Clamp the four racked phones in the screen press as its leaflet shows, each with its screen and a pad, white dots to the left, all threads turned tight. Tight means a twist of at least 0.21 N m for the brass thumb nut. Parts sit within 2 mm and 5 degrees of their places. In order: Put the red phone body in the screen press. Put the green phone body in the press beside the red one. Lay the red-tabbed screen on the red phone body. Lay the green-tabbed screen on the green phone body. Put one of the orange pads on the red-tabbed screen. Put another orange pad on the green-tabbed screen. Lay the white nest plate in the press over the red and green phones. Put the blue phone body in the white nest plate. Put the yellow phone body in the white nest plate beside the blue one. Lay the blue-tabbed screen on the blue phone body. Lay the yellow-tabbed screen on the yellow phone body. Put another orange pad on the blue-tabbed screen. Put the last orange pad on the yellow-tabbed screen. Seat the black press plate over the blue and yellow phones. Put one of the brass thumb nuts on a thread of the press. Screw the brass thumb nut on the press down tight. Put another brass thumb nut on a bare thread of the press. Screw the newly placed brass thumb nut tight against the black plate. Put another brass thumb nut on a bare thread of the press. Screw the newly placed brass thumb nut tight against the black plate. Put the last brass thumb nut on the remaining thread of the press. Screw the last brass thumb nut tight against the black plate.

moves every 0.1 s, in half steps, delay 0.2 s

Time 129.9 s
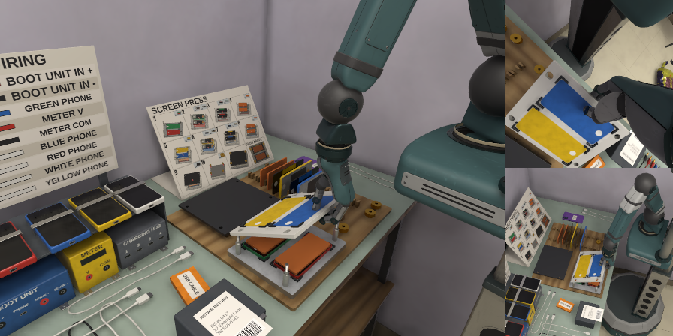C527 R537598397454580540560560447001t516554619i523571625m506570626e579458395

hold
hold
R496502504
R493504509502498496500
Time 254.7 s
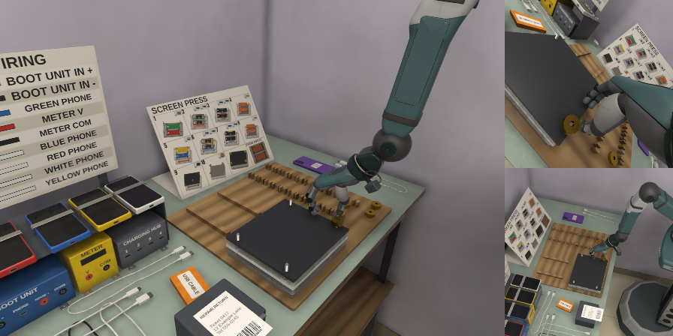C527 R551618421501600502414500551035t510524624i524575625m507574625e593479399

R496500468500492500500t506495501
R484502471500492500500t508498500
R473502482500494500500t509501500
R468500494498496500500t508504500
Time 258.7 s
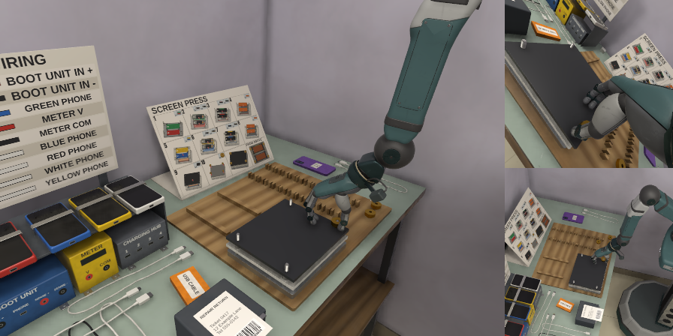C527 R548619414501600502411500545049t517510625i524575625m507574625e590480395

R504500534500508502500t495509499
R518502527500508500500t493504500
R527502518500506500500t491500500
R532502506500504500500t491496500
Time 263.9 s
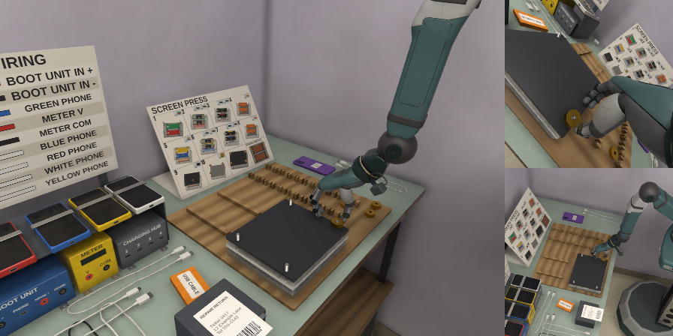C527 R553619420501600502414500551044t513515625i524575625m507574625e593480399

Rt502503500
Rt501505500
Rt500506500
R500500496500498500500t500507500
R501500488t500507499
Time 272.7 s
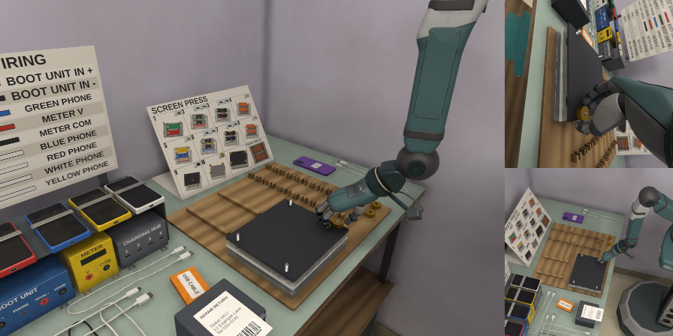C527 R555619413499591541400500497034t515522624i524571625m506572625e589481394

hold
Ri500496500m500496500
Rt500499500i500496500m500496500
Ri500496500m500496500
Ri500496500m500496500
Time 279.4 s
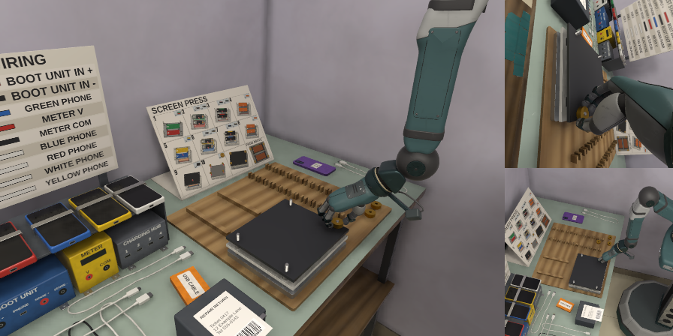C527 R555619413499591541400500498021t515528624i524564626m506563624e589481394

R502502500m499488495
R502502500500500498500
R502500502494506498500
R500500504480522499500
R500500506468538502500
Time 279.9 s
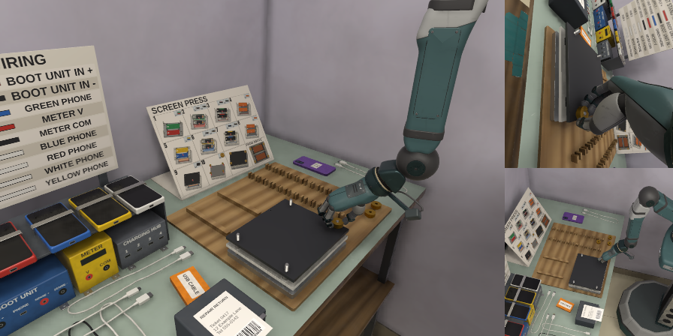C527 R555618414499591541400499499020t515528624i525563626m507562624e589481394

R501500508462548507500
R503500510463552509500t507530489
R505498510463554513500
R505498510465556516500t511530489
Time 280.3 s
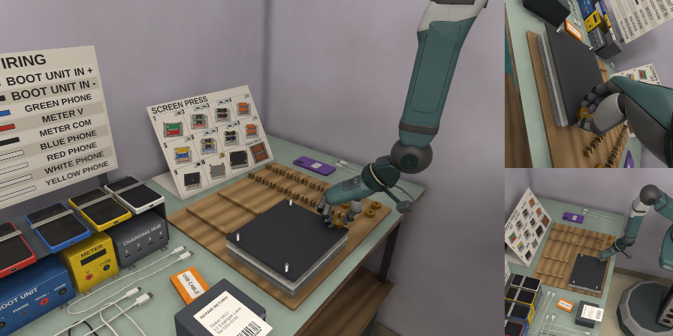C527 R555619414504598522402499522019t511528624i525562625m507563624e591479395

R507500510467556520500
R509500509469556522500t516529489m498485494
R511500509470556526500t519529489
R511502507474552528500
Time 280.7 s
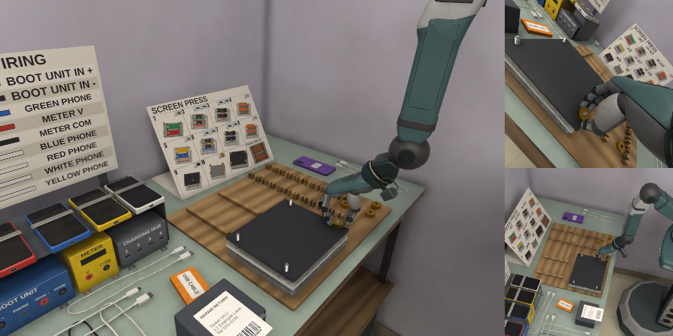C527 R555619414496600496418499557018t505529623i526560625m507564624e592479397

R509502507480542525500t522527490i494483493
R509502507485530519500
hold
Rt517529488
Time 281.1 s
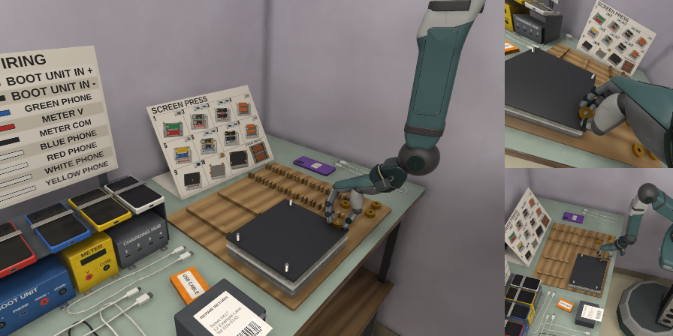C527 R556619414475595483442500582017t509530623i526561626m505564625e592482400

hold
R504500506t517529488i496480491m501486494
Rt508515496i498489497m500494498
Rt498500500i501500500m499501500
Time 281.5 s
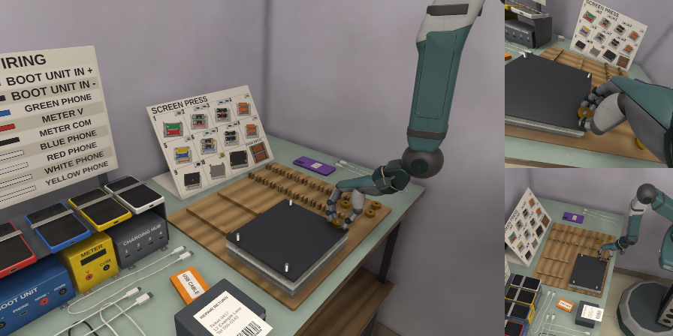C527 R556619414470593481448500585019t512529624i524563626m505563624e591483400

Rt498498500i500502500m499503500
Rt499497500i500504500m499505500
Rt501494499i500509499m500509500
Rt503494500i499507499m501506501
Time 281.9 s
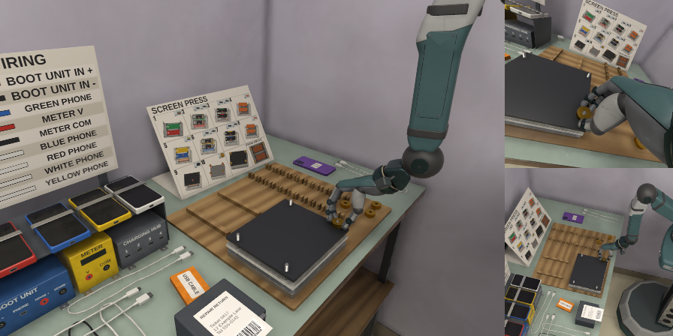C527 R556619414470593481448500585023t511527624i525565626m505564624e591483401

Rt504497501i499504500m501502501
Ri499500500m501500501
Ri500499500
Rt501501500m501500500
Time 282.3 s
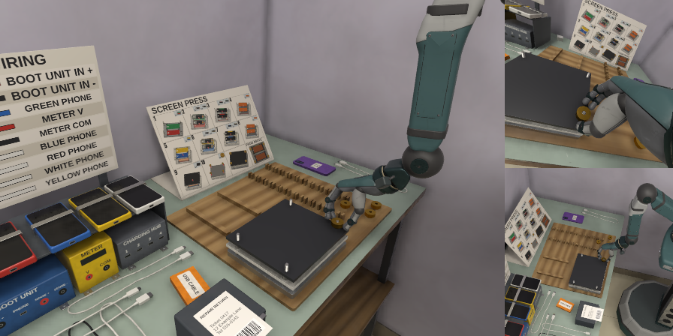C527 R556619415470593481448500585036t513521624i524573625m505572625e592483401

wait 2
R498500498507484489500
R494498498518466477500
R492498497528446468500
R491498493536434465500
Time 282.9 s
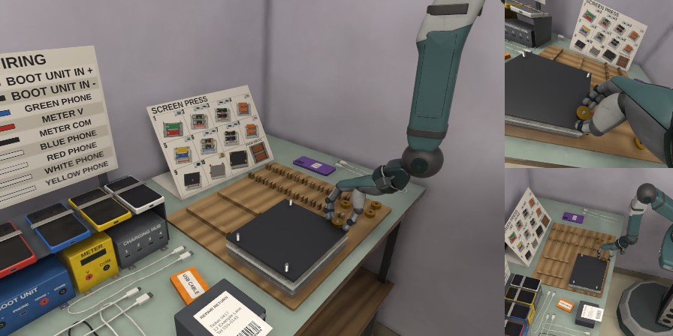C527 R556619415473595482445500583034t515522624i524572625m507571626e592482400

R493498490542426469500
R495498490546424475500
R497500490547428481500
R499502490547436487500
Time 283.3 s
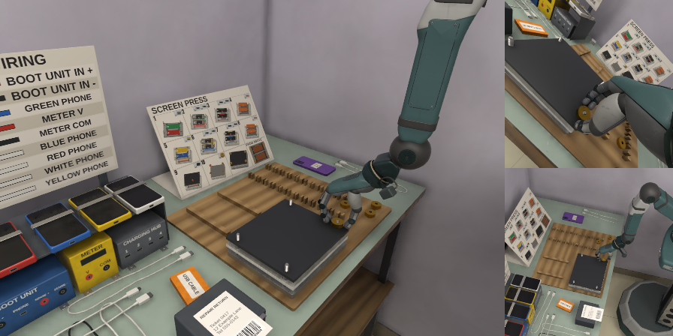C527 R556619414499600501414499551034t515522624i524572625m507571626e593479397

R501504490540448493500
R501504492530462496500
R500502496518480499500
hold
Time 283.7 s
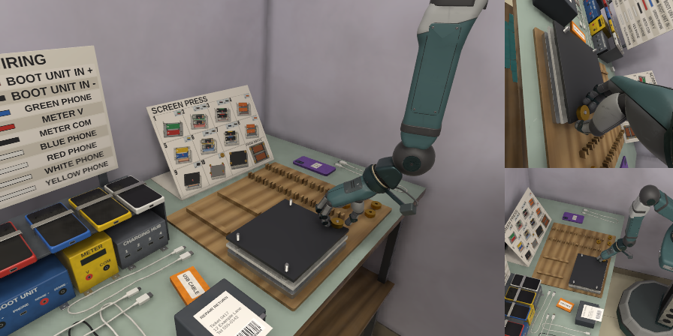C527 R556619414502594534400499507034t515522624i524572625m507571626e590480394

hold
Rt500505500i500495500m500494500
hold
R502500500t500505500i500495500m500494500
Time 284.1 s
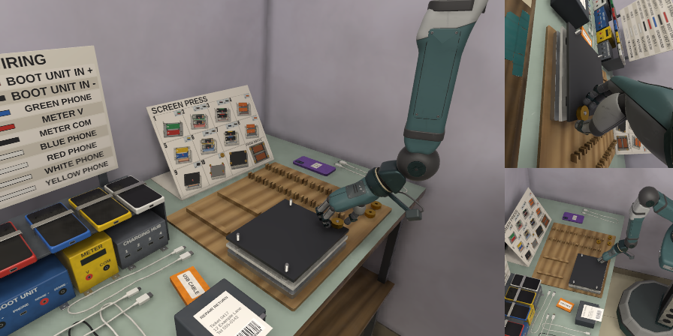C527 R555619414498591541400499498034t515522624i524571625m507571626e589481394

R502500500t500499500i500495500m500494500
Rt500499500i500495500m500499500
Rt501507498i500497499m500497498
Rt502520495i499492497m499491496
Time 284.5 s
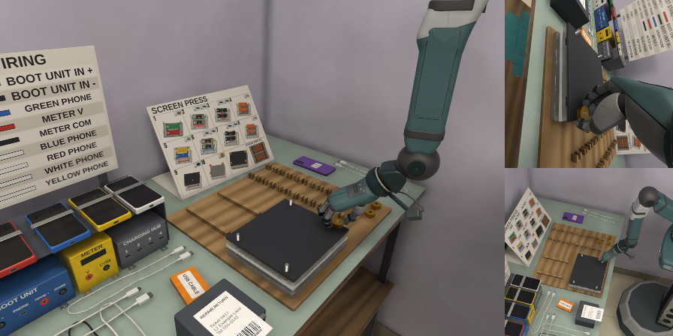C527 R555618413499591541400499498025t515525625i524566626m507565626e589481394

Rt503529490i498487495m499486494
hold
Rt502520494i499489497m500490496
Rt502523492i498488496m500489495
Rt503526491i498486496m500488495
R500500500498502498500t503529489i498485495m499487494
R500500502486516499500
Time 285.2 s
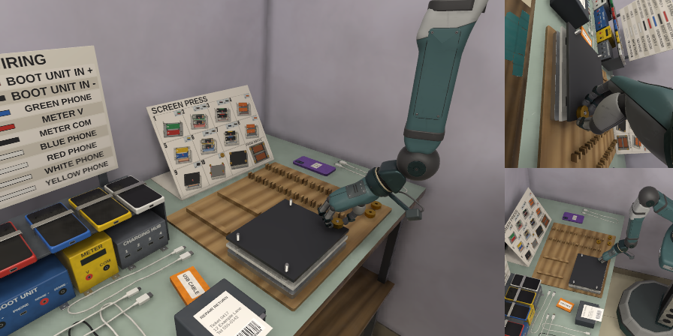C527 R556619414499591541400499498021t515528624i524565625m506563625e589481394

R498500504472532502500
R498498506464544504500t503525490i498487495m500488495
R499498508463550509500t504521493i498489497m500491497
R501498510463554513500t507524492i498489497m500489496
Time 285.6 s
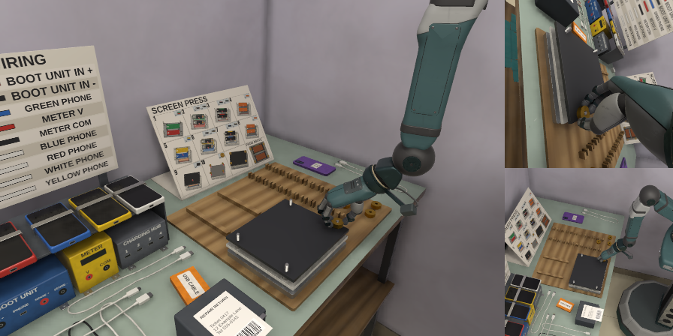C527 R555619414503596528401500513020t512529624i524564625m506563625e590480394

R503498510465554514500t509527490i498488496m500488495
R505500510467556518500t511529489m499486494
R507500510467556520500t513529489
R509500507470556524500t515528489i497489496
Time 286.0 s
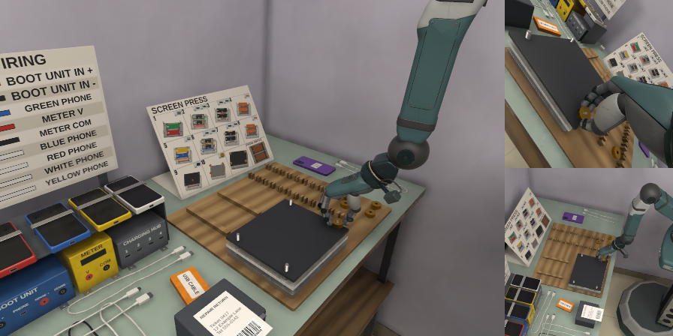C527 R555619414500600501413499549018t507529623i525562625m507564625e592479396

R509500507472552528500t518528490
R508500505478546528500t519526490i496487495
R508502505482536523500t521525491
R506502506489522515500t523525491i496485494
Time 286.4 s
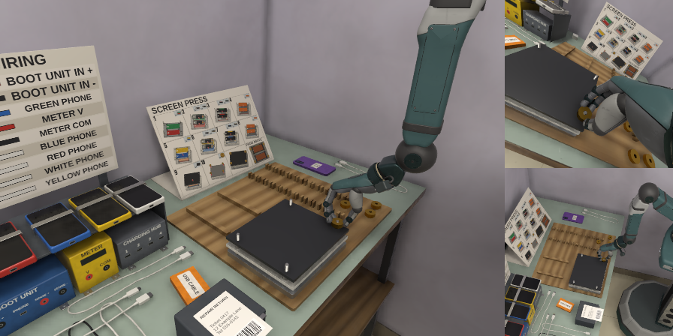C527 R556619414480597484437500578015t503533621i525563625m505563625e592480399

Rt513523492i498487496m500488495
hold
R498500500
Rt513521493m500489495
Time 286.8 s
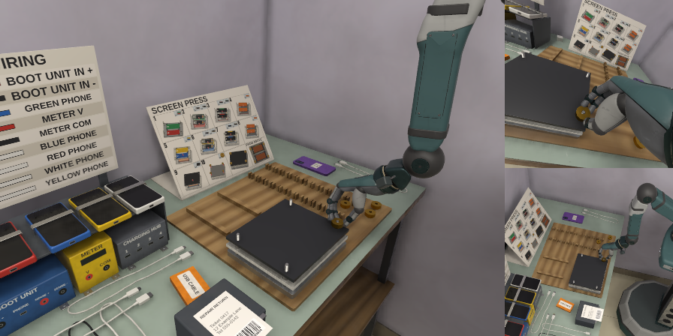C527 R557619415469593481448500585013t504535621i525564625m505561624e592483401

Rt512513497i498492497m500494497
Rt509499501i499501499m501503499
Rt510489503i500507500m501509501
Rt511487503i500507500m501509501
Rt513488503i499506501m500507501
Rt506494501i499502500m500503500
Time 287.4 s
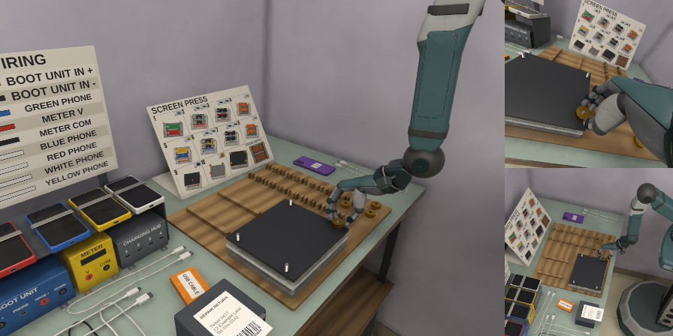C527 R557619415469593481448500586019t505532622i525567625m506565624e592483401

Rt501499500i499500500
hold
Rm500499500
R500500500502496498500t499501500
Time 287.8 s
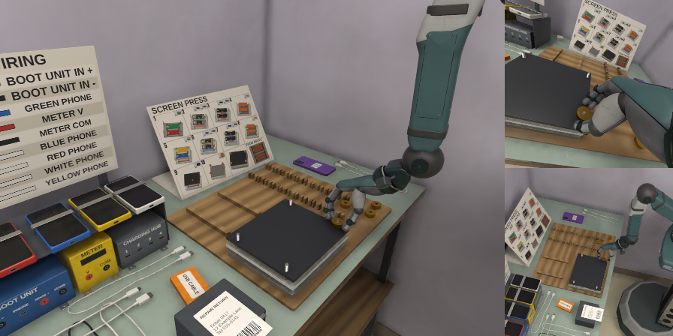C527 R556619415469593481448500585036t516521624i524571625m506572625e591483401

R498500500507486489500
R494498498515472481500
R492498497524454472500
R494498494532440468500
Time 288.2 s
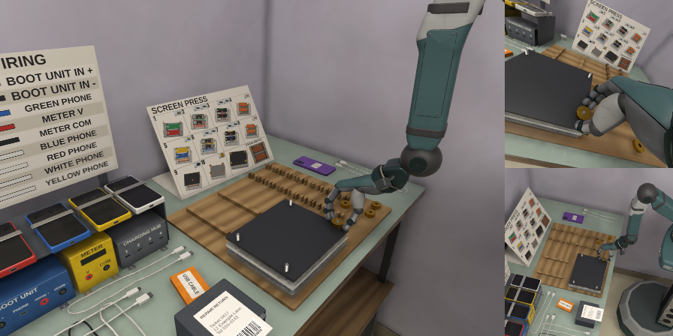C527 R556619415475595483442500582034t515522624i524571625m506571625e592482400

R494498494534438472500
R495500492532442476500
R495500492529452482500
R498500494521464489500
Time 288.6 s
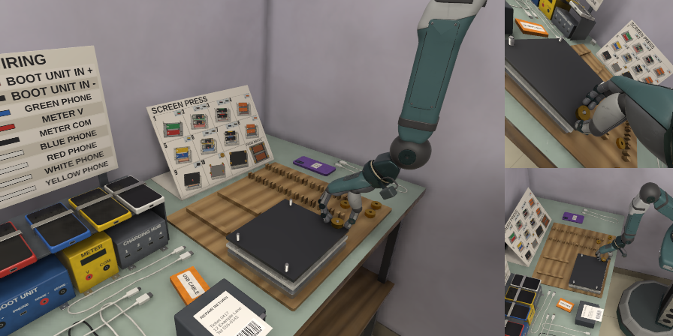C527 R556619414499600500415499552034t515522624i524571625m506571625e593479397

R498500496512480495500
hold
R500500500
hold
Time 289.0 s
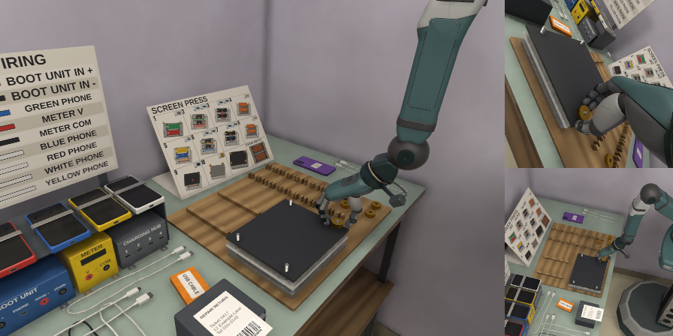C527 R555619414505599514405500532034t515522624i524571625m506571625e592479395

Rt500505500i500496500m500496500
hold
R500498500t500505500i500496500m500495500
Rt500499500i500496500m500495500
Rt500499500i500496500m500496500
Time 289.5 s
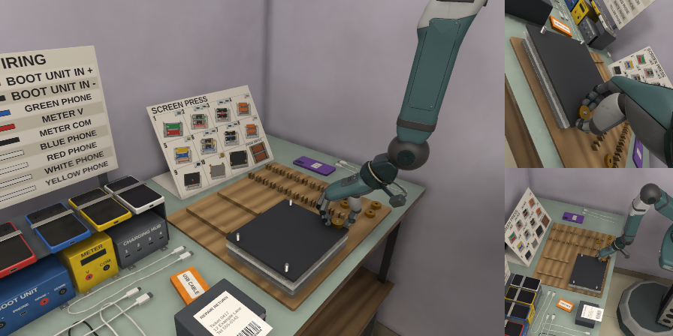C527 R556619414505599514405500532027t515526624i524568625m506568625e592479395

Ri500495500m500500501
R500500500500500500500t501507499i500498499m500498499
Rt502519495i499493498m499492497
Rt503529490i498488496m499487494
hold
Rt502520494i498490497m500491496
Rt504523492i498489496m500490496
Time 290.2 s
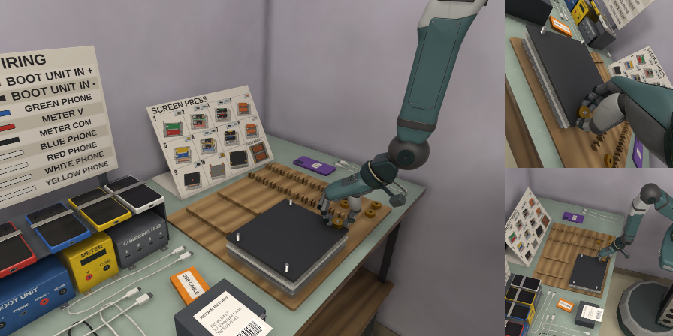C527 R556619414505599514405500532021t514528624i524564625m506563625e592479395

R500500500500502500500t504526491i498487496m500489495
Rt505529489i498486495m499487494
R500498500498502500500
R500498502492512503500
R500500506484524507500
R503500508481532509500
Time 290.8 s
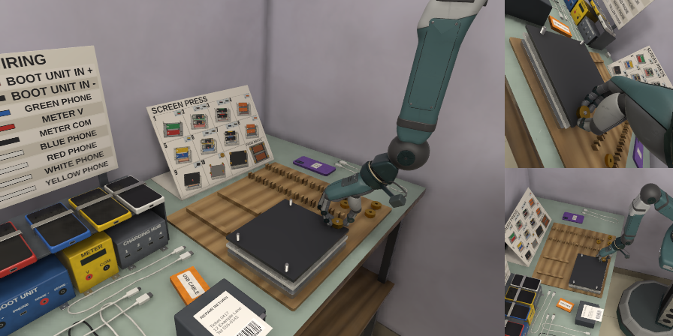C527 R556619414505599513406500533020t513528624i524564625m505563625e592479395

R505500510481534511500
R505500510483534511500
R507500510483530511500
R505500508488520507500
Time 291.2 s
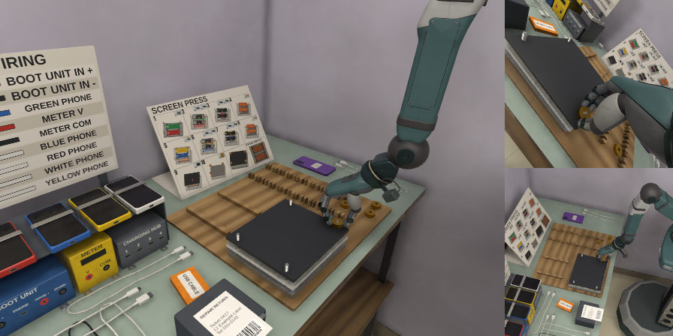C527 R555619414500600501414500551021t512528624i524563625m505564625e592479396

Rt509529489
R502500506
hold
hold
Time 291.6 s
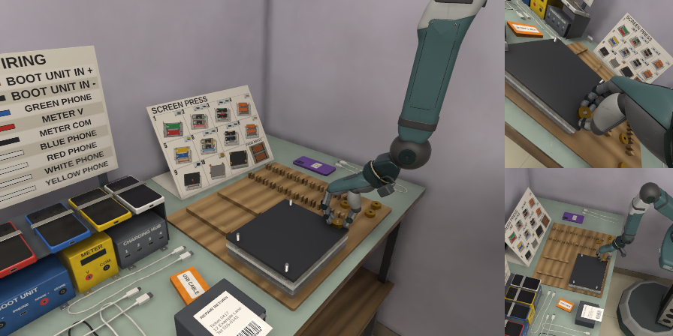C527 R556619414495600493422500562020t511529624i525563625m505563624e593479397

R505500508500504502500
R505500508498506502500
R505500508498506502500t510528489i496486495m501488495
R505500510498506502500
hold
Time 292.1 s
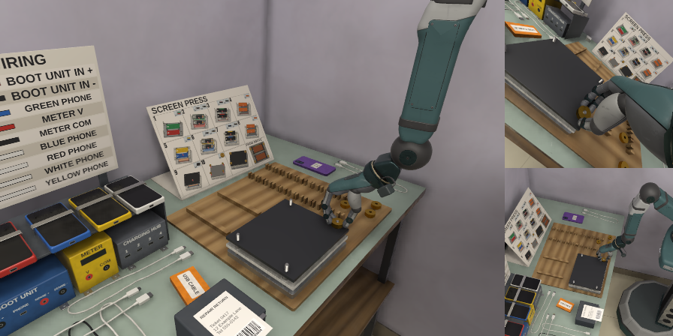C527 R556619414494600492423500563019t512529624i525564625m505563624e593479398

R505500508
Rt510529489i496484494
hold
Rt514528489
Rt516528489
hold
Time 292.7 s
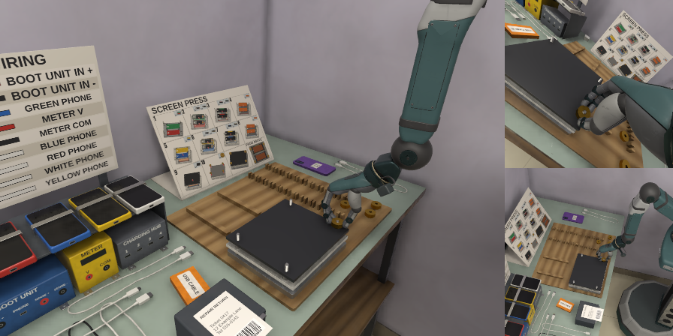C527 R556619414493599492424500565020t513529624i525564625m507563624e593479398

Rt511528489
Rm499489496
hold
Rt507527489
hold
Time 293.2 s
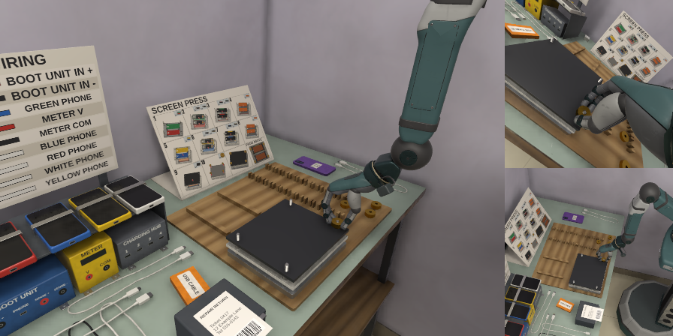C527 R556619414493599492424500564020t521529624i525564625m506563624e593479398

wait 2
Rt506514496i498492498m500494498
Rt500499500i500499500m500499500
Rt500498500i500502500m500502500
Rt500497500i500504500m500504500
Rt499492500i500509500m500510500
Rt495492500i499509500m500509501
Rt495495500i499505500
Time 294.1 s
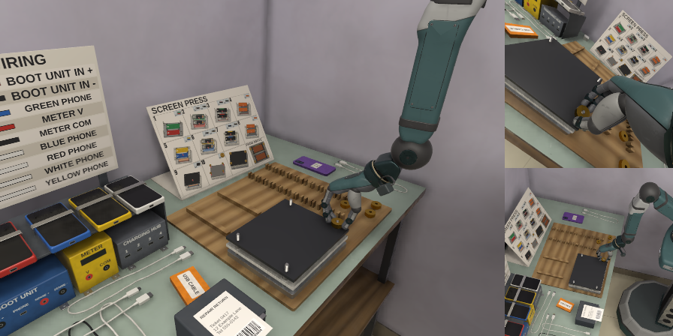C527 R556619415492599492424500565025t522525624i525567625m506564625e593479398

Rt496499500m501503500
hold
Rt499501500
hold
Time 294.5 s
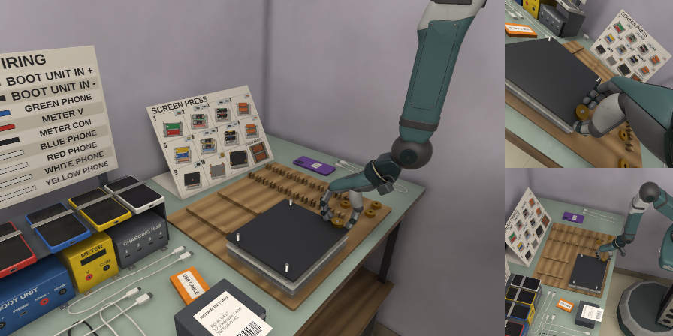C527 R556619415493599492424500565040t516519624i524574625m506574625e593479398

R500498502
R507492516502500498500t499500500
R514480535506500496500
R526486564512500493500
R539506600517500489500
R548528621519498485500
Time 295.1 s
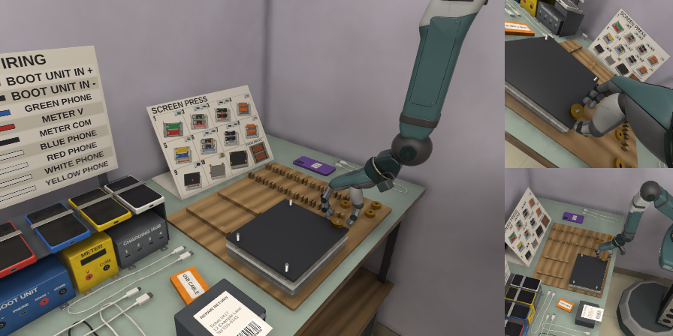C527 R558617419494600493424500565040t515519624i524574625m507574625e595478399

R551534629519498483500
R548530619517498485500
R541524599515496487500
R529516568511496489500
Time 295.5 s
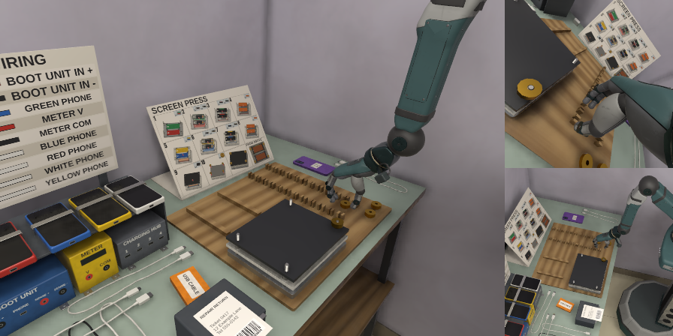C527 R566621441503600506424499564040t515519624i524574625m507574625e601482411

R516508533
hold
hold
R502498502
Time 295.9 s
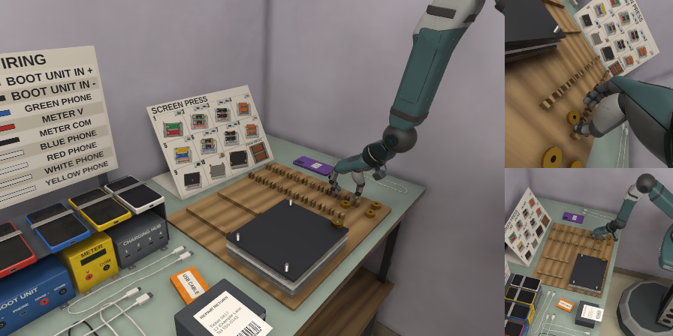C527 R572624456510599513422500563040t515519624i524574625m507574625e604486418

R502510502
R502530500
R502544500
R500540500
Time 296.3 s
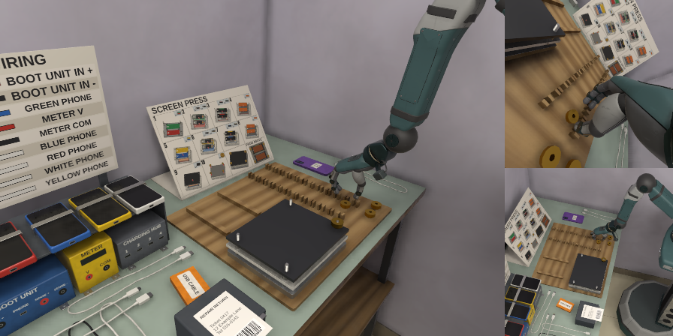C527 R573625456510599513422500563040t515519624i524574625m507574625e604487419

R500528500
hold
hold
hold
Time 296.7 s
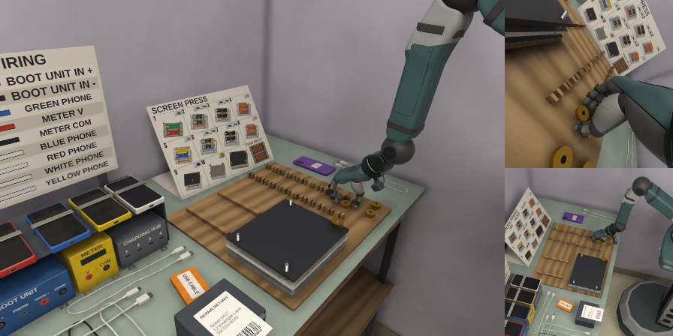C527 R573633456511599513422500563040t515519624i524574625m507574625e602493422

hold
Rt500505500i500495500m500496500
hold
Rt500505500i500495500m500496500
Rt500504500i500495500m500496500
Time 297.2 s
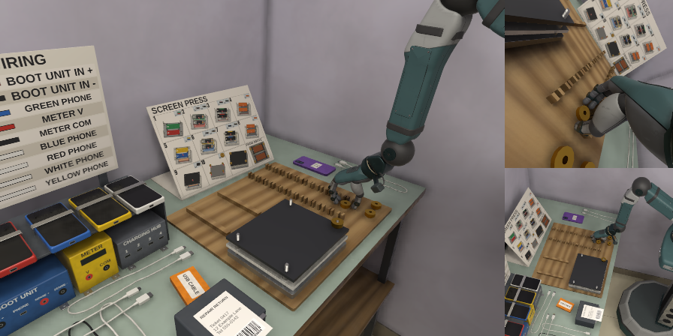C527 R573633456510599513422500563035t515521624i524572625m507572625e602494422

Rt500504500i500495500m500496500
Rt500499500i500495500m500496500
Ri500494500m500496500
Rt500499500i499500500m500496501
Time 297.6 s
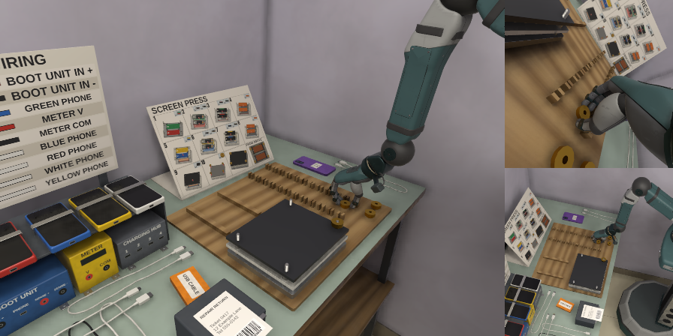C527 R573633456510599513422500563026t515526625i524566626m507567625e602494422

Rm500496501
Rm500495500
Rt500502499i500498499m500498499
Rt501507499i500496499m500497498
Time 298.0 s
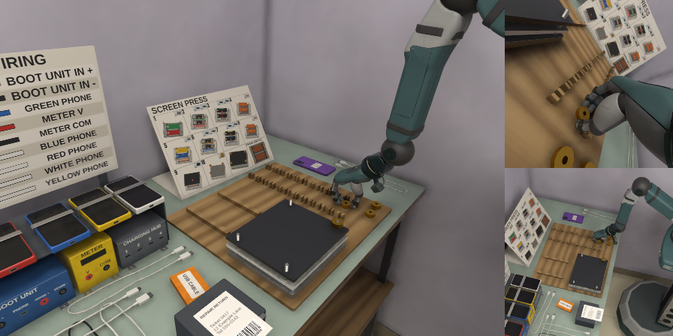C527 R573633456510599513422500563026t515523625i523565626m507563626e602494422

Rt501510498i500495499
Rm499496498
R498486498t500510498i499495499
R494462496
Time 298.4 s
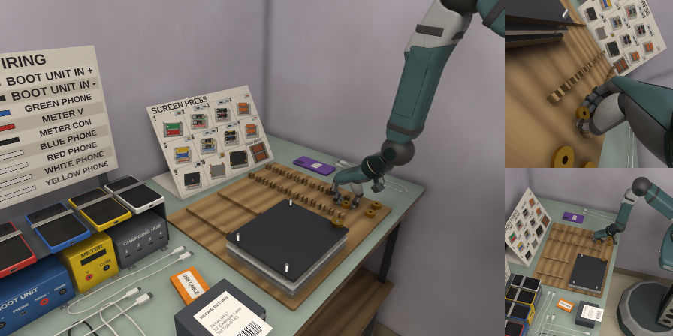C527 R573633456510599513422500563023t515525624i524564625m507562625e602494422

R467448486500492500500
R426448469500482500500
R395454455500476500500t501510498i500494499m500495499
R382456450500474500500t501512497i500493498m500495498
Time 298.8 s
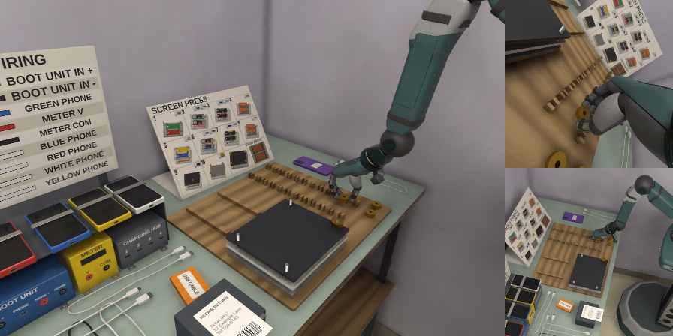C527 R568625454510599514420500560022t515526624i523564625m506562625e602488419

R382456448500474500500t501513497i499493498m500494498
R382456448500476500500
R394466451498480500500
R415482460498484500500
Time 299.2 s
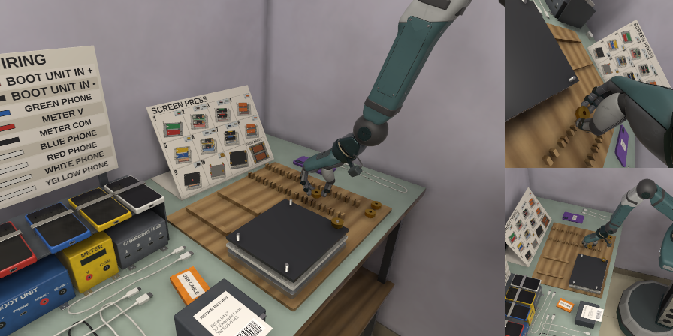C527 R545616445507599515410500544021t515526624i524563626m506561625e596483407

R446494474500490500500
R475498486
Rt500509498i499495498m500497499
R498500498500500502500
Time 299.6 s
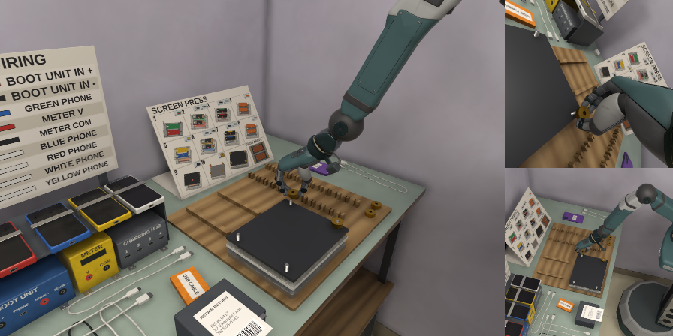C527 R530613438506599516406500535021t515526624i523563626m506561625e591483401

hold
R500500500
R502500500498504502500
R500502502494510504500
